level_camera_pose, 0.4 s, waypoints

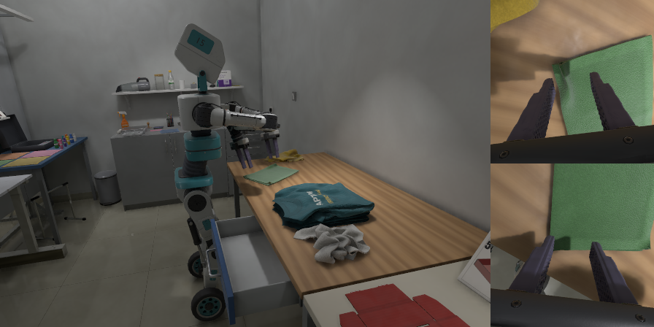R -10 504 1581, 29 95 -10, 64 -27 -72, 50. L 167 503 1766, 16 96 -23, 66 -28 -70, 50. Base. Camera 1381, -1 29 96, 100 5 0
R497626645529595490564473428050 L542626691516596477566472430050 B500500500

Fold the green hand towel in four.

R510616634518598500532494405050 L534616683516597481591478466050
